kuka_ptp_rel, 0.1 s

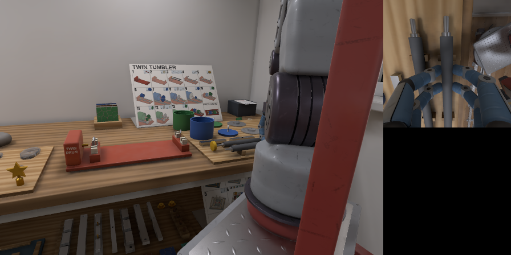R joints 64 15 140 0 25 145, 439 -308 38, 0 0 -100, -87 49 0, 14, tips 18 -15 146, 18 15 145, -18 15 146, -18 -15 145. Torso joints 382. Base. Camera 205 420 290, 60 -75 -28, -78 -63 3

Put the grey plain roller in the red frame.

PTP_REL {A1 -0.61, A2 -1.27, A3 -0.05, A4 -0.11, A5 1.30, A6 -0.55}
GRIP(0.0)
